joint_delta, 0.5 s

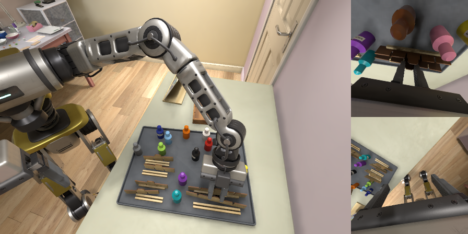R joints 115 11 -90 86 114 -97 76, 403 16 267, 0 0 -100, 0 -100 0, 110. L joints -67 142 20 64 -11 44 107, 578 347 47, 27 -34 -90, 79 62 0, 23. Torso joints 375. Base. Camera 623 184 560, -54 38 -75, 62 79 -4

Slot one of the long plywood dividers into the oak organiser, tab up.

R500500500500500500500500 L533501488511497515512477 B500500500
